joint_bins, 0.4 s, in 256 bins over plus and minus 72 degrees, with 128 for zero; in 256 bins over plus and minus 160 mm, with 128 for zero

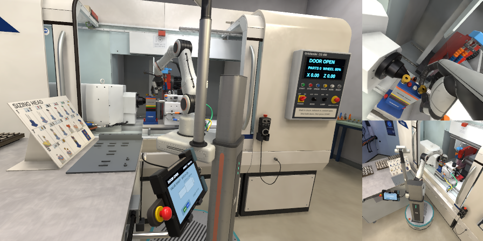R joints 31 18 88 -29 42 19, 648 -382 1165, 5 -2 -100, 65 -76 5, 4, tips 12 47 155, 36 82 158, 9 63 98, -14 59 87, -30 58 79. Torso joints 581. Base. Camera -393 911 1273, 49 -85 -20, -86 -51 4

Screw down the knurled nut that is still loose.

128 128 128 128 128 128 0 133 127 128 123 130 128 128 128 128 128 128 128 128 128 128 128 128 128 128
